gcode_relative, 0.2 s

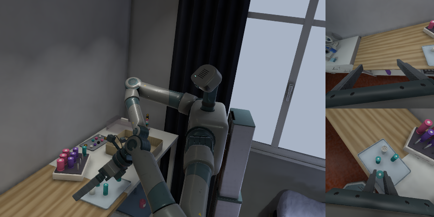R 469 7 120, 36 21 -91, 51 -86 0, 25. L 469 491 370, 67 11 -73, -8 -97 -22, 128. Base. Camera 139 1345 1059, 9 -93 -36, -99 -14 10

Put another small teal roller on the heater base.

T1 G91 G1 X34.1 Y-20.1 Z17.9 A0.0 B-0.1 C-3.1 S0.4
T2 G91 G1 X-0.4 Y0.4 Z0.0
